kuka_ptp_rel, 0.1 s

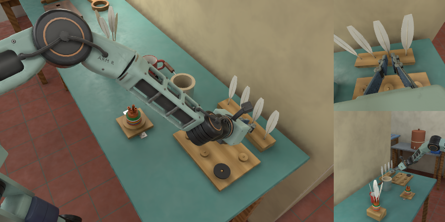R joints -46 78 -38 73 -43 -38 -117, 730 391 57, 59 55 -60, 70 -72 3, 14. Torso joints 427. Base. Camera 504 -118 693, -5 65 -75, 100 7 0

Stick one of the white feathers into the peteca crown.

PTP_REL {A1 -0.12, A2 0.66, A3 0.00, A4 -1.20, A5 0.39, A6 1.27, A7 0.21}
GRIP(14.6)
